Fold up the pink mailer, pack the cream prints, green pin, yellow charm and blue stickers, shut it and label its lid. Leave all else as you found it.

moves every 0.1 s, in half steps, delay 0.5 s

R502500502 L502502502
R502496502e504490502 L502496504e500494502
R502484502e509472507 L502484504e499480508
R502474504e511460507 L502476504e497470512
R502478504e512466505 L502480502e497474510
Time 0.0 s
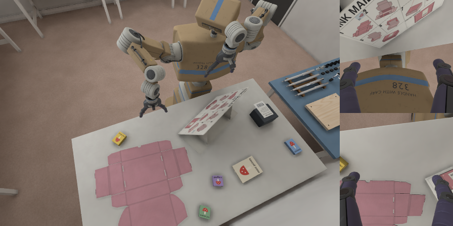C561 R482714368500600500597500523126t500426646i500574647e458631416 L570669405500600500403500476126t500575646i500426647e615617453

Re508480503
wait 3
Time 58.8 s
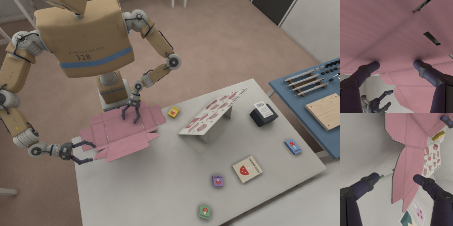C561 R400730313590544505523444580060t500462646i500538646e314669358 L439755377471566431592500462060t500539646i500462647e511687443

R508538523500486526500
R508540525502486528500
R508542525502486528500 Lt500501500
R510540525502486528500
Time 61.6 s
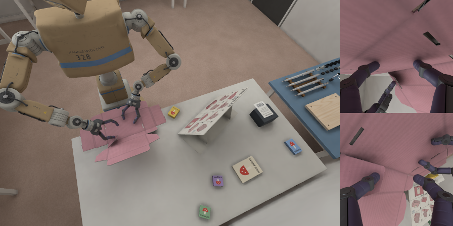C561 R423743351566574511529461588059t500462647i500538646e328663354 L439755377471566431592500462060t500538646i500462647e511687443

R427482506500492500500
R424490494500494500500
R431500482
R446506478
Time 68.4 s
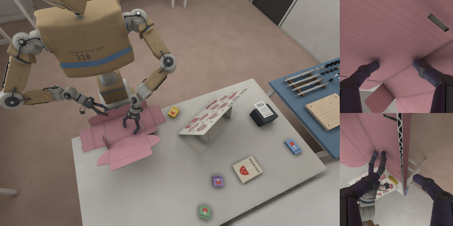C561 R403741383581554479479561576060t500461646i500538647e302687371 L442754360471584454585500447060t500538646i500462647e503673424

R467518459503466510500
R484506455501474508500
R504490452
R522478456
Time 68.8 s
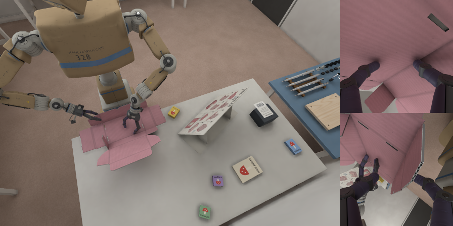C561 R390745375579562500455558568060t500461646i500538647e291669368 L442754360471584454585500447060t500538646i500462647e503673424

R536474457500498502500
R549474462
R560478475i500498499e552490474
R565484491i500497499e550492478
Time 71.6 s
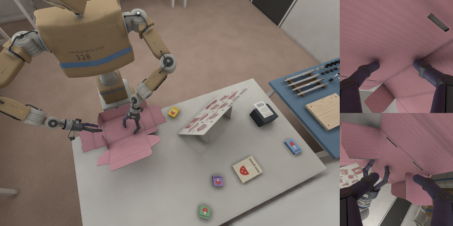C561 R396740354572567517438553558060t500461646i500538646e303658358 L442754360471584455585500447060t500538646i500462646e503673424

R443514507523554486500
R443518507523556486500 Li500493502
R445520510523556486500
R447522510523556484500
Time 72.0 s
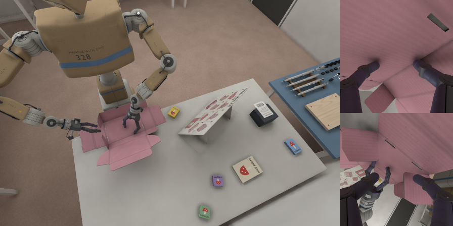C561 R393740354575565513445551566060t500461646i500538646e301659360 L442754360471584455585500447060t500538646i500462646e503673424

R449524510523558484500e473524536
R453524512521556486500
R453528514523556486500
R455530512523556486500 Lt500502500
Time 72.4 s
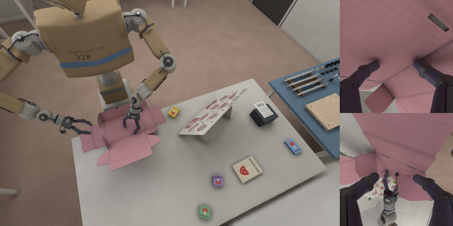C561 R381743355582557491481541589060t500461646i500538646e285664371 L442754360471584454585500447060t500538646i500462646e503673424

R459532513521556484500
R461534515521556484500 Li500492501
R463536515521556486500
R465540515523556486500
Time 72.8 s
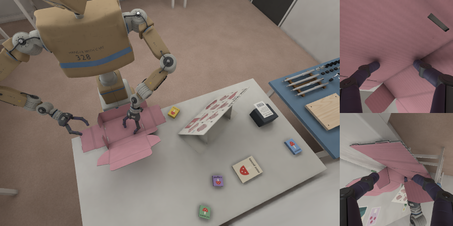C561 R370748357579552466525524594060t500461646i500538646e279669379 L442754360471584455585500447060t500538646i500462647e503673424

R471540516521554486500
R475540516519552486500e530558529
R483536511517546487500e526550528
R498524494511528493500e514528519
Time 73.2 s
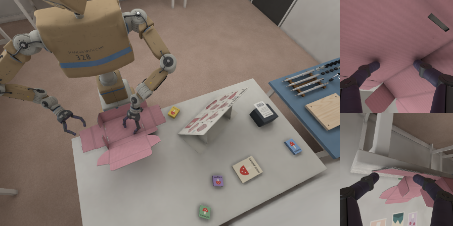C561 R360755359566551444563504578060t500461646i500538646e278679385 L442754360471584455585501447060t500539646i500462647e503673424

R512508475
R517502465 Li500491501
R519500465
R517500469
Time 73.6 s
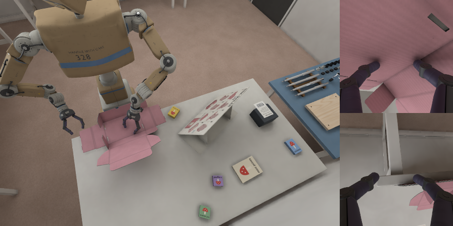C561 R353763361547555431587485547060t500461646i500538646e283690392 L442754360471584455585500447060t500539646i500462647e503673424

R512496473
R507482485502500500500
R502464496504500498500
R502450500506500496500
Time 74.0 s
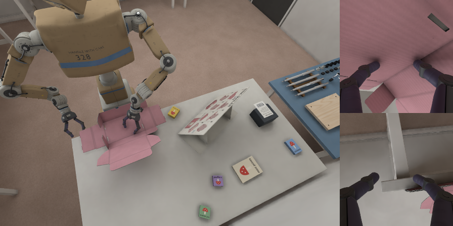C561 R355765356542556429590482539060t500461646i500538646e285693393 L442754360471584455585500447060t500539646i500462647e503673424

R504444502508498495500
R512442505511498491500
R517442507513498489500 Li500491500
R523444514515496489500i500501500
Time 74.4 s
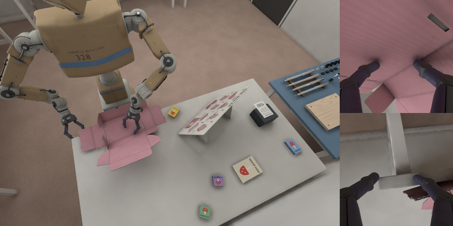C561 R357762351542557429590482539060t500461646i500538646e285691390 L442754360471584455585500447060t500538646i500462647e503673424

R527448518515496489500
R533452519515496489500
R539458517515496491500
R545462518517494491500 Li500491501
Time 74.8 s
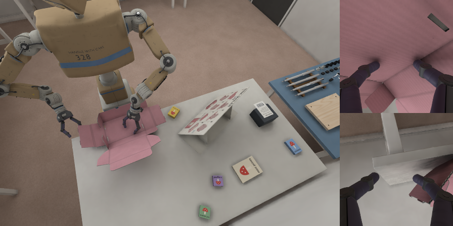C561 R358751352545559433589476538060t500461646i500538646e280683388 L442754360471584455585500447060t500538646i500462647e503673424

R549468516517494491500e513474469
R553474514517494491500e521476460 Li500492502
R557478513517494493500i500502501e528478456
R558484507517494493500e536478453
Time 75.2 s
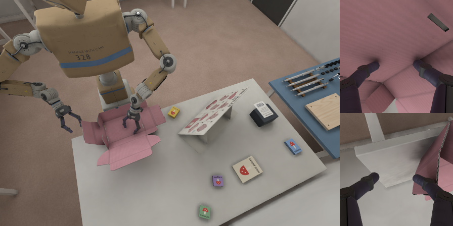C561 R365738355551563442586464537060t500461646i500537646e276676386 L442754360471584454585500447060t500538646i500462646e503673424

R558490501515492493500
R558498497514492495500 Lt500503501
R560500501514494495500i500501500
R553504508510496497500
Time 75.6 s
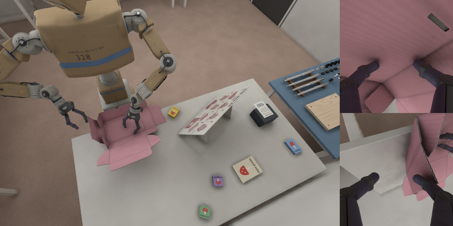C561 R376731358558566451582455536060t500461646i500537646e279671380 L442754360471584454585500447060t500538646i500462646e503673424

R547508518i500501499 Lt500503500
R541510519
R531508517
R517504511
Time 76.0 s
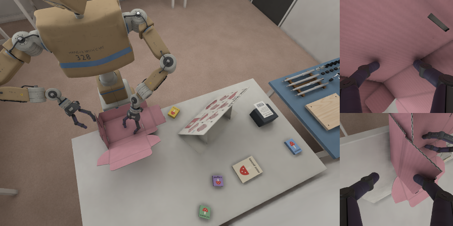C561 R389729358563567461578447534061t500461646i500538647e288667370 L442754360471584455585500447060t500538646i500462646e503673424

Ri500503500 Li500491501
Ri500504501
hold
R498502502i500504501
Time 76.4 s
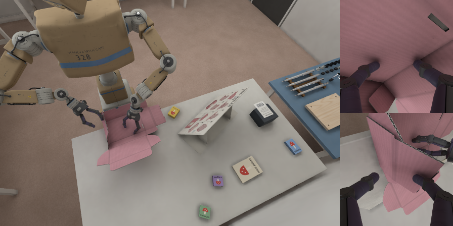C561 R398730360564568464577445534059t500461646i500537646e299670364 L442754360471584455585500447060t500539646i500462647e503673424

R484500495i500504500
R467496487
R447496480496502502500
R434500477492504503500
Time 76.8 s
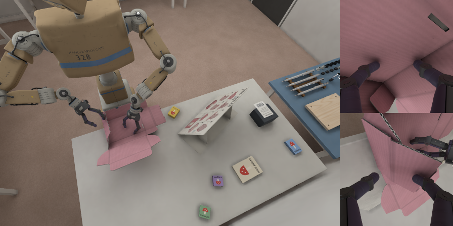C561 R400730361564568464577445533059t500461646i500536646e301671363 L442754360471584455584500446060t500539646i500462646e503673424

R426508478488506505500e434488543 Lt500503501
R423514482483506507500i500499500 Li500490502
R425526480481506509500
R431536480481508509500i500498500
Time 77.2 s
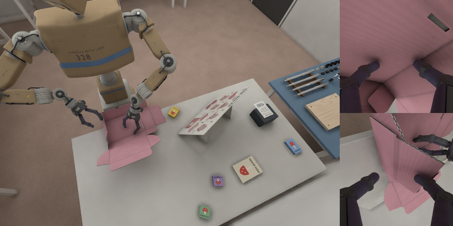C561 R395729359564568463577446534062t500461646i500540647e297669364 L442754360471584455584500446060t500539646i500462646e503673424

R437538483483508507500i500498500 Li500490501
R451534488488504505500
R470522494492502503500
R492508499
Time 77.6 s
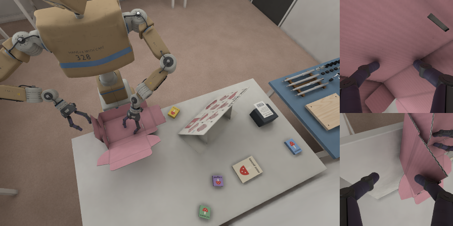C561 R380731355560567456580451535063t500461646i500541646e283667374 L442754360471584455585500447060t500538646i500462647e503673424

hold
hold
Lt500503500
hold
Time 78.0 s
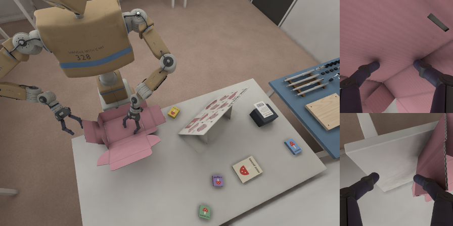C561 R366739351554565446584460537061t500461646i500538647e276669382 L442754360471584455584500447060t500539646i500462647e503673424

hold
R502502502
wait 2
R491484487500496504500 L501510508
R486462475501490510500 L501502512500502498500
R504438476501484516500 L504488530496510498500i500490500e523486512
R529426484502478520500 L506472553490522497500t500496500i500506499e544476528
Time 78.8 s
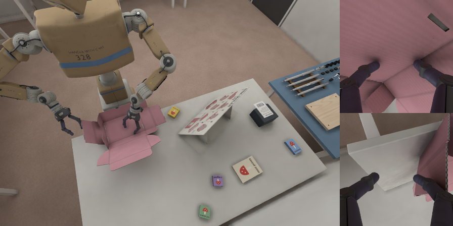C561 R366739351554564445584461537060t500461646i500538647e276670382 L442754360471584455584501446060t500539646i500462647e503673424

R554430496502478524500 L506454569486528499500t500489499i500522497
R574446506500480524500 L506448577486532501500t500482497i500532494
R589464513500480524500e648456388 L507446583484534499500t500502500i500499500
R595486520500482524500e671454402 L507450583484534499500i500489502
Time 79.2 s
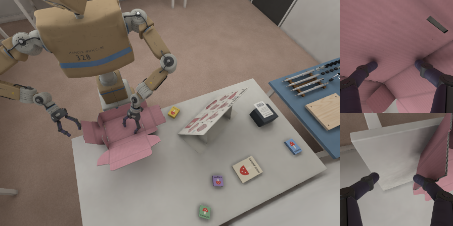C561 R364734347553567448584465541060t500461646i500538647e274664382 L443754361471585455584500445069t500541646i500456648e503673424

R596506524500482524500e674464430 L507458583484534499500
R594526530500484522500e662484457 L508470579484534499500
R590544531500484520500e644504478 L510484573484534497500i500498500
R584556531501484518500e623522494 L515496565482532497500
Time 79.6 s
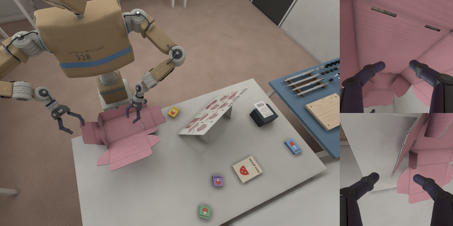C561 R377720347550574456581477554060t500461646i500538647e285656369 L444743376462580454570493429034t500528645i500477644e515668433

R574568528503484516500e598536506 L519512558482532497500
R566574525503484514500e581542515 L522522548480532496500
R557578521503486512500e569544520 L525534534480530494500
R551580518503486512500 L530544523480530494500
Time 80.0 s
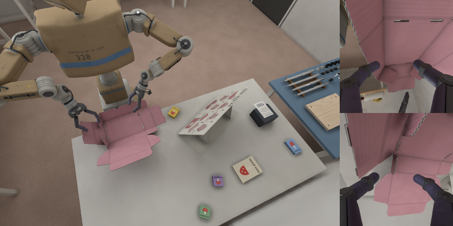C561 R398722352543582463576489565060t500461646i500538647e319649353 L446735393452576455550482416060t500539646i500462647e525663447

R541572513503488510500 L534546507479530492500
R529556510503490508500 L535544495479526492500
R514544505 L536538483479524492500
R502532502 L532530475483520493500
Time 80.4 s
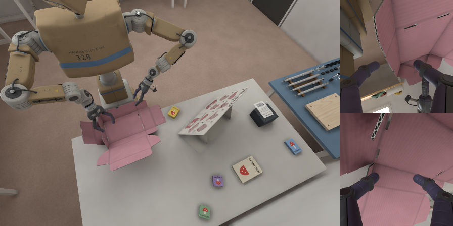C561 R414737357537588469568497573060t500461646i500538647e342656353 L450737405444571457529468410060t500539646i500462647e530663463

R498524500 L518516481488512495500
R498520500 L505504490
Rt500501500 L508490481
L515476463
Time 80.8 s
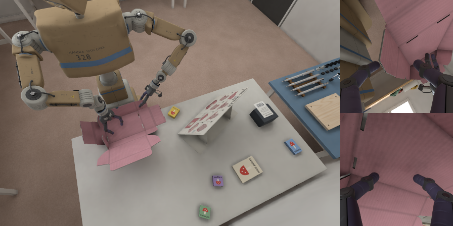C561 R422751360531591475562500578060t500461646i500538647e354664358 L458747405439568459508454412060t500539646i500462647e530665468

R496518500i500500501 L512468451
L501468444
Ri500500502 L487470441
L472474444500500498500i500503499
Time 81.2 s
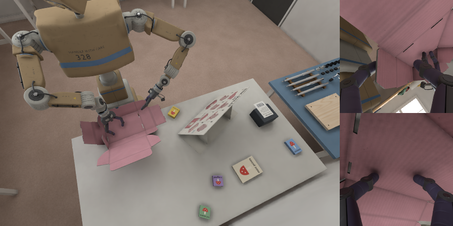C561 R422754360532591474562500578061t500460646i500538646e354667359 L461749401438566459500447415060t500539646i500462647e530667466

Rt500502500 L456484454500502498500
L445490461500504500500i500504499
Ri500500502 L438498475500514500500e475502440
L433506487500522500500i500503500
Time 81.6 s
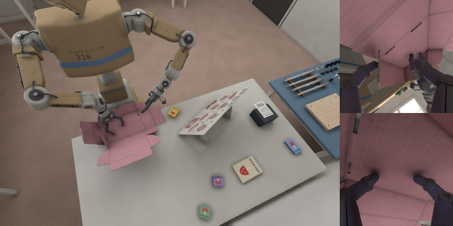C561 R422754360532591474562500578061t500461646i500538646e354667359 L463742390438566459500447415063t500539646i500460647e530664461

L434516501500526500500
L437522513500528500500
Ri500500502 L448526520500524500500
Rt500503501 L464522517500518500500
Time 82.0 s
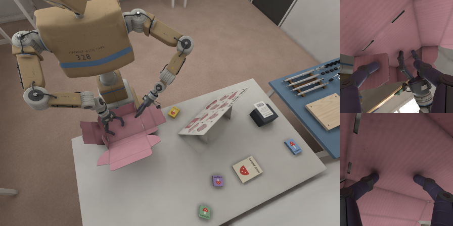C561 R422754360532591474562500578061t500461646i500538646e354667359 L453739381437567461497447415061t500539646i500462646e526665450

L494506504500504500500i500499501
L521488492500488500500i500498501
L547478486500476500500
L563476487500470500500i500498500
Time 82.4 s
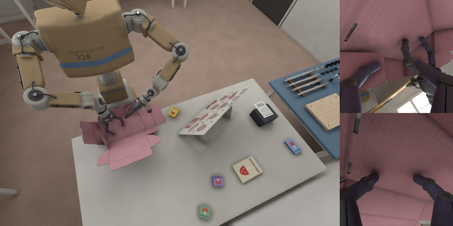C561 R422754360533591475562500578061t500461646i500538646e354667359 L439742382430567474480447417058t500539646i500464646e519666438

L572484500498472500500
L575492512498474500500
L566500523500484500500
L552506526500494500500
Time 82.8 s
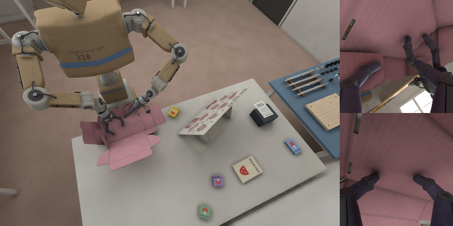C561 R422754360532591474562500578060t500461646i500538647e354667359 L438743382430567475479448417058t500539646i500464647e518667437

L529506518
Rt500503500 L509504507
hold
hold
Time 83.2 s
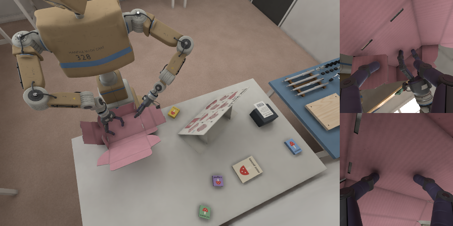C561 R422754360532591474562500578060t500461646i500538647e354667359 L456738382438567459499447415060t500539646i500462647e526664449

hold
hold
hold
L498502500
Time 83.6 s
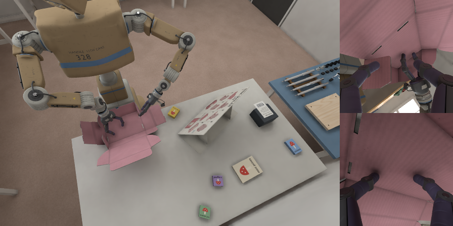C561 R422754360532591474562500578060t500461646i500538647e354667359 L462739385438567459500447415060t500539646i500462647e528663455

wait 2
L515504491510490505500
L530508482519478510500
L538510481523474510500
L541510483525474510500
L543508483523474510500
Rt500504499 L543510485523474510500e499492492
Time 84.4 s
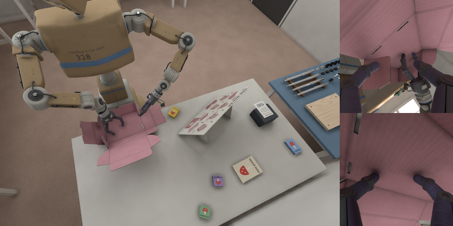C561 R422754360532591475562500578060t500461646i500538647e354667359 L461739385438567459499447415060t500539646i500462647e528663455

L543510485523476510500
L543510485523476510500
Rt500503500 L538510483523474510500
R498518502 L536510479523474510500
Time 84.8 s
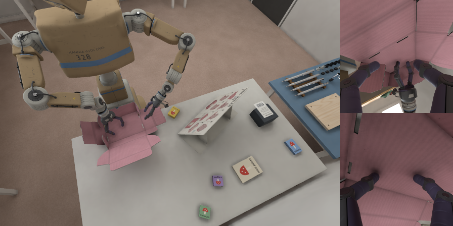C561 R422754360532591475562500578060t500461646i500538647e354667359 L469741381440569459518462409060t500539646i500462647e528663454

Ri500500501 L530510476521476510500
L526510474521476510500
L522510472523474510500
L517510467523474512500
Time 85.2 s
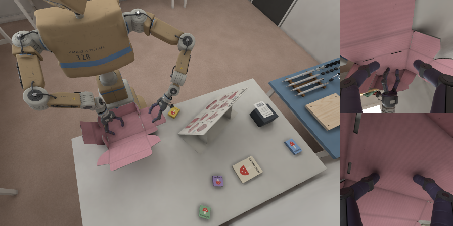C561 R422754360533591475562499578059t500462646i500538647e353667359 L479743377442571461537481409060t500539646i500462647e527662452

L509508467523476512500
Rt500503501 L503508466523476510500
L495508463523476510500
L489506465523476512500
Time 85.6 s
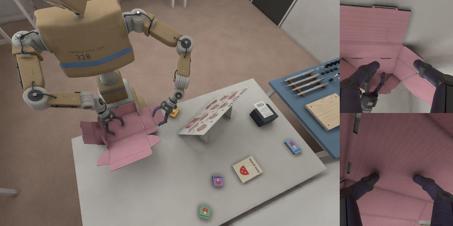C561 R422754360533591475562499578059t500461646i500538646e354667359 L486745372443573462555500417060t500539646i500462647e525663447

L481504466523476512500
L474502472523478512500
L468500477523480514500
L465498487521480514500
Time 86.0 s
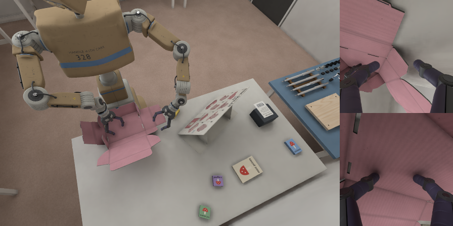C561 R422754360533591475562500578060t500461646i500538646e354667359 L489746365443575465569520430060t500539646i500462647e519665438

L472506504513488509500
Ri500500502 L480514518
L486518523
L488514525
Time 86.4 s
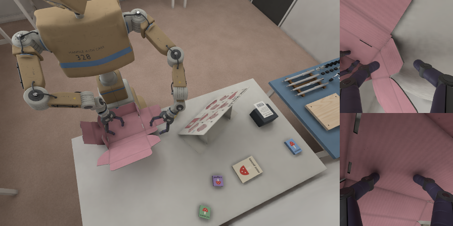C561 R422754360532591474562500578059t500462646i500538646e354667359 L485747357442575469577538448060t500539646i500462647e511667428

L485494531498500498500
L481476541494500498500
Rt500502500 L470466544490500495500
Ri500501501 L461468541490500495500t500499500
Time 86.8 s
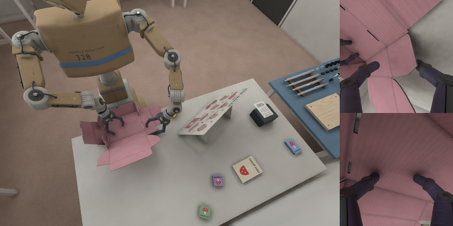C561 R422754360532591474562500578059t500462646i500538646e354667359 L479748357439574471578548460060t500539646i500462647e509669426

L447470532488502495500
L438474521488502495500
Rt500502500 L431480504e498498494
L431486488t500498500
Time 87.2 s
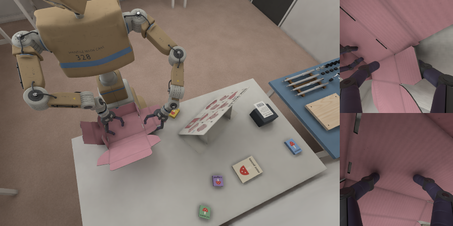C561 R422754360532591474562500578059t500462646i500538647e354667359 L476747364441574469579546459061t500539646i500462647e516670436

L436498473500500500500
L443508461500498500500t500497500
L454520454500494500500
Rt500502500 L466530453498490500500
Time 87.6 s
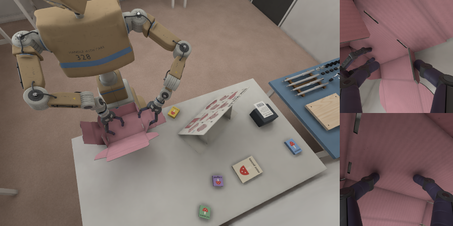C561 R422754360532591474562500578059t500462646i500538646e354667359 L465740371444575463581539456061t500540646i500462647e522670445

L477532458498490500500
L489528465500490500500t500500499
L495518482t500501499
hold
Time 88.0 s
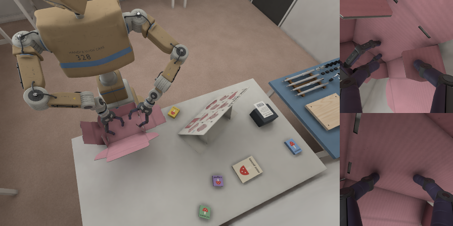C561 R422754360532591474562500578059t500462646i500538646e354667359 L452739365445574463581539456060t500539646i500462647e517671437

Lt500502500
Ri500502502
L500500502t500502501
L503490514498504500500
